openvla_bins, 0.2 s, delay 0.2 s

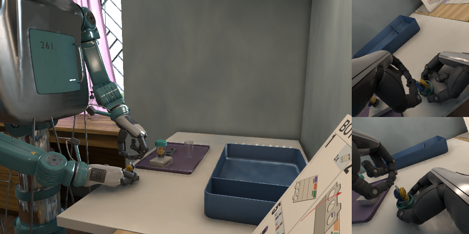R -139 180 820, 45 27 85, 87 6 -48, 21, tips 16 21 124, 15 69 125, 7 44 67. L -134 131 829, -6 100 5, -92 -7 38, 8, tips 18 -31 107, 18 -62 108, 6 -46 62. Base. Camera 326, 0 -99 -17

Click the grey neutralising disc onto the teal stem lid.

128 128 128 128 128 128 15 128 128 128 128 128 128 128 128 128 128 129 127 129 128 129 0 128 128 128 128 128 128 128 128 128 128 128 128
